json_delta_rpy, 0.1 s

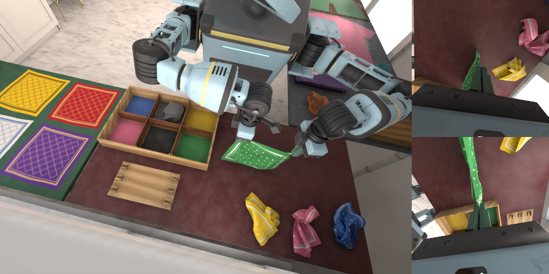R 422 50 229, -1 1 -100, 100 -1 -1, 2. L 421 258 223, 0 0 -100, 98 18 0, 2. Base. Camera 785 -43 793, -51 -4 -86, -22 97 9

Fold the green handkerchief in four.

{"right": {"grip": 0.01}, "left": {"grip": 0.01}}
